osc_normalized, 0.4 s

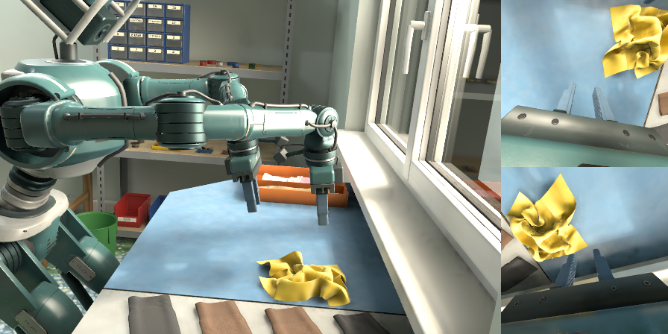R 622 -109 860, 14 6 -99, 1 100 6, 33. L 470 -56 856, 23 3 -97, -10 -99 -6, 33. Base. Camera 512 -1102 1242, -5 96 -28, 100 7 6

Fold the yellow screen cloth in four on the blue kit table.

[0.075, -0.071, -0.129, -0.067, 0.016, 0.327, 0.40, 0.080, -0.281, -0.122, -0.063, -0.029, 0.376, 0.40, 0.000, 0.000, 0.000]
